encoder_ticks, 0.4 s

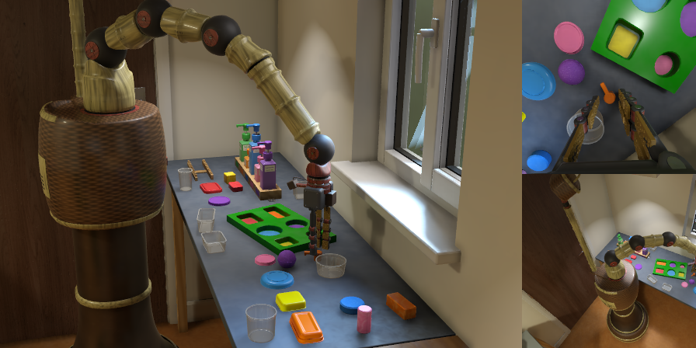R joints 50 63 26 49 1 41 -2, 506 -562 828, 1 0 -100, 75 66 1, 41. Torso joints 394. Camera -248 -2188 1633, 32 89 -32, 94 -34 0
2616,2761,2346,2610,2055,2517,2030,41,394

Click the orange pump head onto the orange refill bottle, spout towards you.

2615,2790,2346,2594,2057,2500,2021,15,394
